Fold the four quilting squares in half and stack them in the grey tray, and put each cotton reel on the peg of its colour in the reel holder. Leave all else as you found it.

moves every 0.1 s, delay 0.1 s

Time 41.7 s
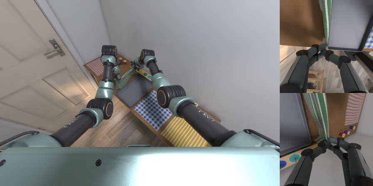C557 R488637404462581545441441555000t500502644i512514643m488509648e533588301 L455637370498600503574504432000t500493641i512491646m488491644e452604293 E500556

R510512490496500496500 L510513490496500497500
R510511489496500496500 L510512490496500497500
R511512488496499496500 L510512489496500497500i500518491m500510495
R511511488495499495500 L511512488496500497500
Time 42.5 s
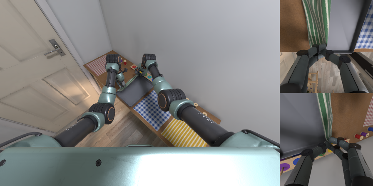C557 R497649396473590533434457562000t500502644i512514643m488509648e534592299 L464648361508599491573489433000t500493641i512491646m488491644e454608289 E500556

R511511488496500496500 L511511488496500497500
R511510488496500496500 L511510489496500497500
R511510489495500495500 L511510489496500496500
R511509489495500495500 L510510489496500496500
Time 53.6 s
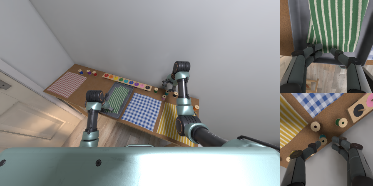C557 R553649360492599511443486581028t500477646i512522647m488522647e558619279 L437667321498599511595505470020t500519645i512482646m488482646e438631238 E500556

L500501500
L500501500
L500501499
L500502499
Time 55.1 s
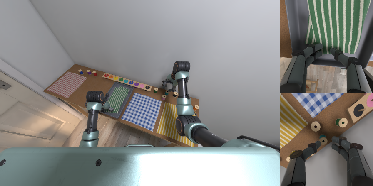C557 R553649360492599511443486581028t500477646i512522647m488522647e558619279 L437669322499599512595505470018t500518645i512483646m488483646e437631238 E500556

Li500504500m500504500
L499501499t500496500i500504500m500504500
Li500504500m500504500
L499502499t500496500i500505500m500505500
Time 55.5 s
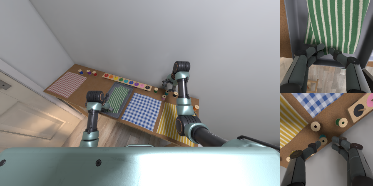C557 R553649360492599511443486581028t500477646i512522647m488522647e558618279 L437669322499599512595505470010t500515645i512488646m488487646e438631238 E500556

Li500505500m500505500
Lt500496500i500505500m500505500
Lt500496500i500505500m500505500
Lt500496500i500505500m500506500
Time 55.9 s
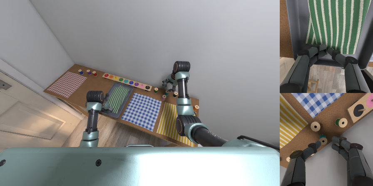C557 R553649360492599511443486581028t500477646i512522647m488522647e558619279 L436669322498599512595505470002t500511645i512493647m488490647e438631238 E500556

Lt500496500i500505500
L502502498t500496501i500505500m500504500
Lt500496500m500501499
L502502498t500495500
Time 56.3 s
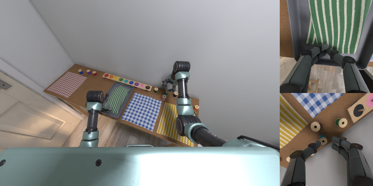C557 R553649360492599511443486581028t500477646i512522647m488522647e558619279 L436669322498599512595506470000t500507646i512497647m488491648e438631238 E500556

Lt500495498i500505498m500506498
Lt500487493i500512494m500514495
Lt500480487i500518490m500520491
Lt500478486i500520489m500521490
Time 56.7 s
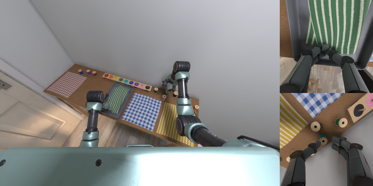C557 R553649360492599511443486581028t500477646i512522647m488522647e558619279 L437669322498599512595506470000t500503645i512499647m488493647e438631238 E500556

L501502498i500519489
hold
L500501499500501500500t500489494i500514493m500505498
L500501499t500488493m500506497
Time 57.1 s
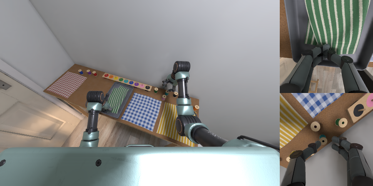C557 R553649360492599511443486581028t500477646i512522647m488522647e558619279 L437669322498599512595505470000t500499642i512501646m488503643e438631238 E500556

L500501499500500500500t500486491i500516491m500507496
Lt500483490i500518490m500509495
L500502499
hold
Lt500484489
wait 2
L500500499
L500498499499500499500
L500495499498501499500
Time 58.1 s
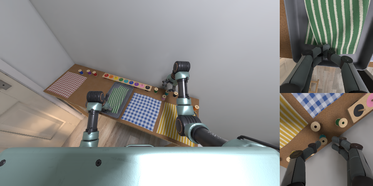C557 R553649360492599511443486581028t500477646i512522647m488522647e558619279 L437669322498599512595505469000t500498642i512501646m488503643e438631238 E500556

L499492500498501499500t500486491i500516491m500508495
L499491501499501499500t500492495i500511494m500503498
L499492501498501499500t500496498i500508496m500500501
L498493501498502498500
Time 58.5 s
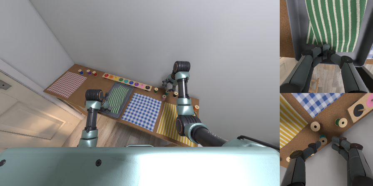C557 R553649360492599511443486581028t500477646i512522647m488522647e558618279 L437667322500600509595503468000t500499642i512501646m488503643e436631240 E500556

L498494502498502498500t500492496i500510495m500502499
L497495504498502499500t500490494i500512493m500504497
L496496505498503500500t500488493i500514493m500506496
L494497507498503501500t500506502i500496500m500492503
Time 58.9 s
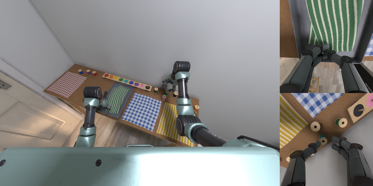C557 R553649360492599511443486581028t500477646i512522647m488522647e559619279 L436665323503600506594500465000t500499643i512500646m488503643e433630244 E500556

L494498508498503501500t500504502i500497500m500494503
L494498508499503501500t500502501i500499499m500495502
L494499506499503501500t500498499i500504498m500499501
L495500506499503501500t500502501i500502499m500496502
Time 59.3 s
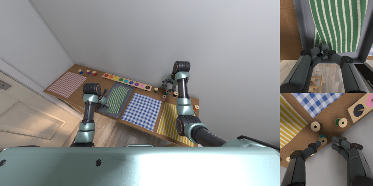C557 R553649360492599511443486581028t500477646i512522647m488522647e558619278 L433664326502600503592500461000t500500643i512497646m488502644e431629249 E500556

L496501505499502501500t500506502i500499500m500493503
L497502504499502501500
L497503503499502500500
L498502502499501500500t500505501
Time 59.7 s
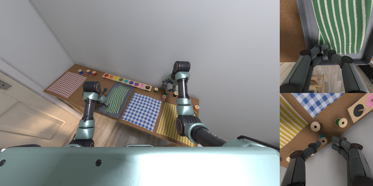C557 R553649360492599511443486581028t500477646i512522647m488522647e558619278 L431665329500600501591500458000t500500642i512497646m488502644e430628252 E500556

L498501501
Lt500505501
L500500500m500492503
Lt500505501
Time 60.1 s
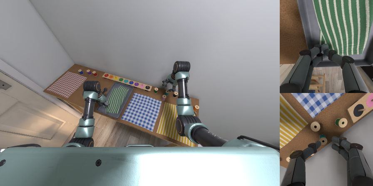C557 R553649360492599511443486581028t500477646i512522647m488522647e558619278 L430666330500600500590500457000t500501641i512497646m488502643e430628253 E500556

Lt500506502i500498501m500491504
Lt500506502
Lt500506502m500490504
L501498499500501500500t500512504i500492503m500484506
L502498500500503500500t500534507i500471506m500468509
L503497501500505500500t500551506i500445504m500442508
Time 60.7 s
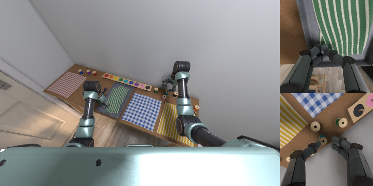C557 R553649360492599511443486581028t500477646i512522647m488522647e559619278 L431666330500600500590500456000t500503641i512494647m488502643e430628253 E500556

L503496501500505500500t500556501i500445499m500442503
L504495502500506500500t500539497i500463496m500463497
L504495502500508500500i500482495m500480495
L505495503500509500500t500507498i500492496m500486493
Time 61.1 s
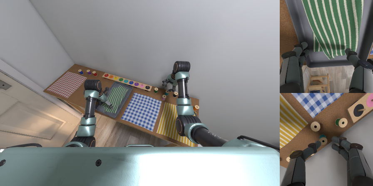C557 R553649360492599511443486581028t500477646i512522647m488522647e558619278 L432664331500600500585500448106t500564646i512439649m488442651e431628254 E500556

L506495503500510500500i500498498m500489493
L506494503500510500500t500499500m500491494
L506494504500511501500t500499500i500501500
L506496504500512501500t500499500i500501500m500502501
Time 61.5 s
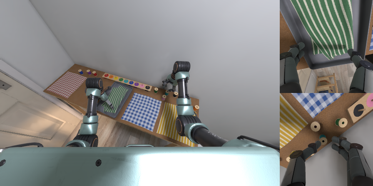C557 R553649360492599511443486581028t500477646i512522647m488522647e558619278 L435662333500600500577500436116t500566645i512435647m488431644e434628257 E500556

L506497504500512500500t500499500m500505503
L505497504500512500500i500501500
L506498505500513500500m500504502
L506499504500513500500t500499501
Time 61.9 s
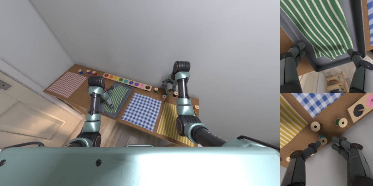C557 R553649360492599511443486581028t500477646i512522647m488522647e558619278 L437661335500600499563500422112t500565645i512436647m488435646e438627259 E500556

L505499504500514500500
L505499505500514500500
L505499505500514499500
L505499504500514500500
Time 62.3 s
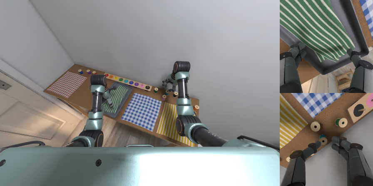C557 R553649360492599511443486581028t500477646i512522647m488522647e558619278 L439661338500600499545499411111t500565646i512437647m488437647e440626262 E500556

L504499504501513500500
L504499504501513500500
L504499504500513500500
L504499504500512500500
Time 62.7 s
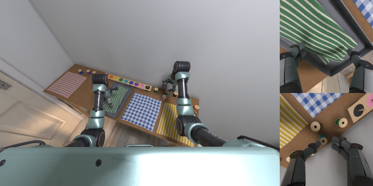C557 R553649360492599511443486581028t500477646i512522647m488522647e558619278 L441661340500600500526500404110t500564646i512437647m488437647e442626263 E500556

L504499504500512500500
L503499503500512500500
L502499503500510500500
L502499503500509500500
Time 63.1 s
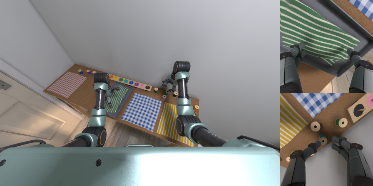C557 R553649360492599511443486581028t500477646i512522647m488522647e558619278 L443661342500600499509499400110t500564646i512437647m488437647e443625265 E500556

L502499502500509500500
L502499502500508500500
L502499502500507500500
L501499501500506500500
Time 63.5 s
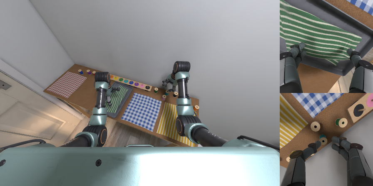C557 R553649360492599511443486581028t500477646i512522647m488522647e558619278 L444661343499600499496499400110t500564646i512437647m488437647e444624267 E500556

L501499501501505500500
hold
L500499499500501500500
hold
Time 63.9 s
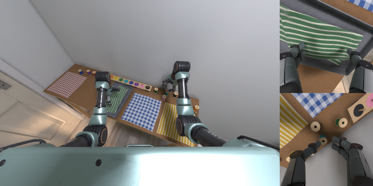C557 R553649360492599511443486581028t500477646i512522647m488522647e558619278 L444661344499600500490500401110t500564646i512437647m488437647e445624267 E500556

hold
hold
L498501500500502499500
L497504500501503499500
L495505501501504500500
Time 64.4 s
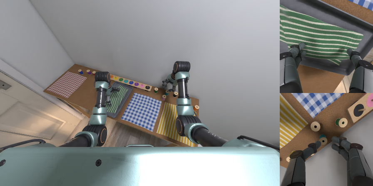C557 R553649360492599511443486581028t500477646i512522647m488522647e558619278 L443662344500600500488500401110t500564646i512437647m488437647e444624267 E500556

L494506501500505500500
L494506501501505500500
L494505501501505500500
L495505501501505500500
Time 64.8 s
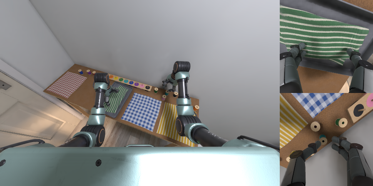C557 R553649360492599511443486581028t500477646i512522647m488522647e558619278 L441665345500600501481501402110t500564646i512437647m488437647e442624267 E500556

L496504501501504500500
L497503499500502500500
L499502499
L500501499
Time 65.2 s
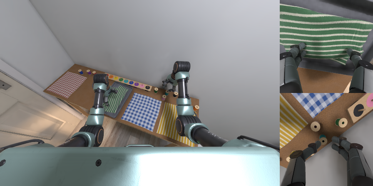C557 R553649360492599511443486581028t500477646i512522647m488522647e558619278 L439667345500600501476501403110t500564646i512437647m488437647e440624266 E500556

L501501499
L500501499
L500501499
L500501499
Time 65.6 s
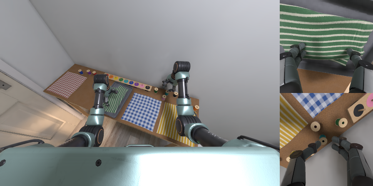C557 R553649360492599511443486581028t500477646i512522647m488522647e558619278 L439667345500600501476501403110t500564646i512437647m488437647e440624266 E500556

L500501499
L500501499
L500501499
L500501499
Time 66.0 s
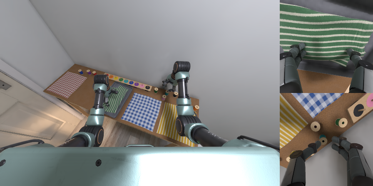C557 R553649360492599511443486581028t500477646i512522647m488522647e558619278 L439668345500600501476501403110t500564646i512437647m488437647e440624266 E500556

L500501499
hold
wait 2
L500500499
L500500500500501500500
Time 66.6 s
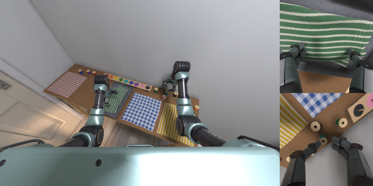C557 R553649360492599511443486581028t500477646i512522647m488522647e558619278 L439669345500600501476501403110t500564646i512437647m488437647e440624266 E500556

L501501501500503500500
L501502502500504499500t500499500
L500501502501505499500t500497501i500502501m500502501
L500500503501506500500t500493502i500504501m500505501
